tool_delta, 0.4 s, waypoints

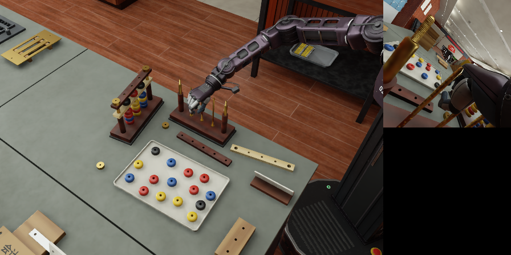R 3 947 901, -35 88 -31, -65 -47 -60, 8, tips 15 25 90, 15 54 91, 6 37 62, -8 34 55, -18 33 50. Base. Camera 1061, -1 75 66, 100 1 0

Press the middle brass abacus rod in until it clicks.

R502491515500500500501t500499500i500501500m500500499r500500500l500500499 B500500500
